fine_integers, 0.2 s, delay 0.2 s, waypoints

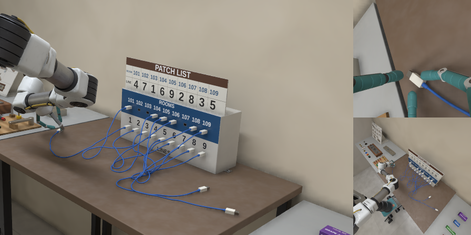R 554 373 34, 63 33 -71, -63 -32 -71, 31, tips 0 -22 199, 19 11 200, -19 11 200. Base. Camera -512 -1253 646, 72 64 -28, 68 -73 7
55419,37343,3445,-20667,12569,-5201,3148,0,-2239,19944,1867,1130,19990,-1910,1132,20008,0,0,0

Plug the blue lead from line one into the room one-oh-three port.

56072,37637,2409,-21063,11724,-4837,3241,0,-2223,19941,1852,1109,19987,-1882,1187,20003,22,4,2
